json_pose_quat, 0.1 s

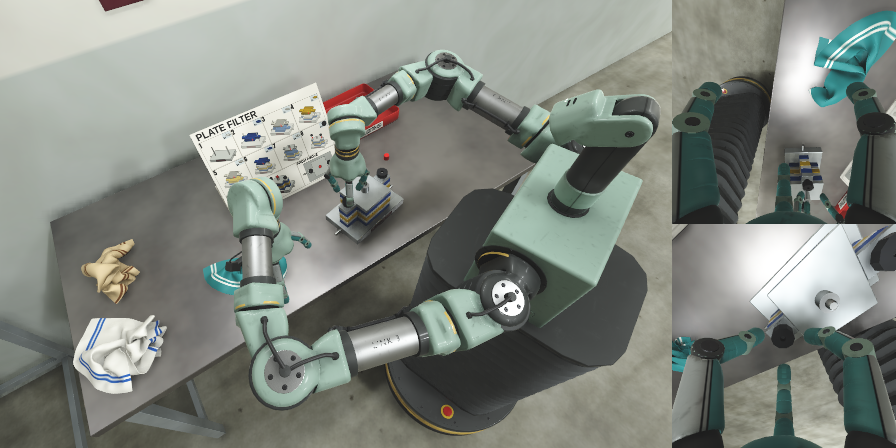R 482 66 165, 0 0 -100, -97 -23 0, 52, tips 0 -34 147, 29 17 146, -29 17 147. L 447 362 210, 0 0 -100, 93 38 0, 142, tips 0 82 147, 71 -41 147, -71 -41 147. Base. Camera 83 548 913, 39 -41 -82, -77 -63 -5
{"right": {"position": [0.482, 0.066, 0.165], "rotation": [0.001, -0.783, 0.621, 0.001], "gripper": 0.052, "thumb": [0.000, -0.034, 0.147], "index": [0.029, 0.017, 0.146], "middle": [-0.029, 0.017, 0.147]}, "left": {"position": [0.447, 0.362, 0.210], "rotation": [0.001, 0.558, 0.830, -0.001], "gripper": 0.142, "thumb": [0.000, 0.082, 0.147], "index": [0.071, -0.041, 0.147], "middle": [-0.071, -0.041, 0.147]}, "base": [0.000, 0.000, 0.000]}

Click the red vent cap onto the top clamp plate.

{"right": {"position": [0.481, 0.053, 0.178], "rotation": [0.000, -0.839, 0.545, 0.001], "index": [0.029, 0.018, 0.146]}, "left": {"position": [0.448, 0.362, 0.210]}, "base": [0.000, 0.000, -0.001]}
